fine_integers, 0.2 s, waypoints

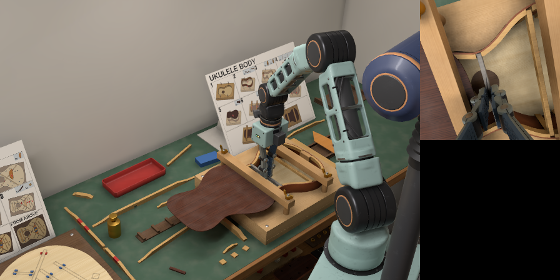R 396 -319 47, 0 0 -100, -39 -92 0, 7. Base. Camera -154 1111 1216, 38 -73 -57, -88 -47 1
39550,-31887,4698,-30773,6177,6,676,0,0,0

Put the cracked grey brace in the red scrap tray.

39550,-31887,5548,-30776,6177,-5,0,-14,-8,0
